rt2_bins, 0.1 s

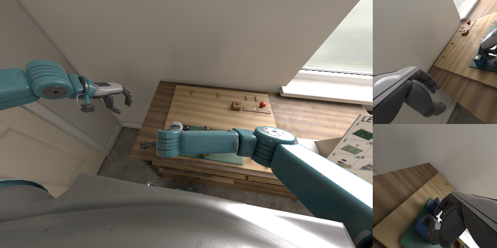R 364 98 77, 0 -1 -100, 100 1 0, 7, tips 15 31 107, 18 62 108, 6 44 74. L 411 320 199, 0 0 -100, -94 34 0, 33, tips 15 -23 124, 23 -70 126, 7 -71 126. Base. Camera 130 11 588, 53 9 -84, 17 -99 0

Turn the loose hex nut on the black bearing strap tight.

0 123 128 128 128 128 128 242 128 128 128 128 128 128 128 128 128 128 128 128 128 128 128 167 128 128 128 128 128 128 128 128 128 128 128 128
